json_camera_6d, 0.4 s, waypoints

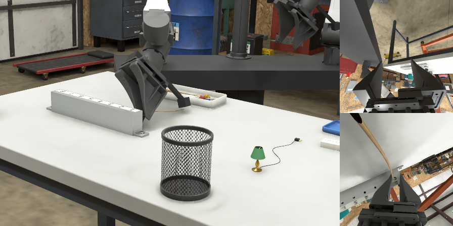R -52 7 1201, -29 71 -64, 71 -29 -64, 20. L 350 -209 1657, -64 76 12, 33 41 -85, 75. Camera 389, 3 -95 -30
{"right": {"position": [-0.052, 0.007, 1.201], "rotation": [0.643, 0.639, 0.422, 0.710, -0.293, -0.640], "gripper": 0.020}, "left": {"position": [0.350, -0.209, 1.657], "rotation": [0.697, 0.505, 0.508, 0.328, 0.405, -0.853], "gripper": 0.075}}

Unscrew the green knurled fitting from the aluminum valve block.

{"right": {"position": [-0.057, 0.009, 1.200], "rotation": [0.830, 0.508, 0.229, 0.532, -0.600, -0.597], "gripper": 0.020}, "left": {"position": [0.350, -0.209, 1.657], "rotation": [0.698, 0.505, 0.508, 0.329, 0.405, -0.853], "gripper": 0.075}}
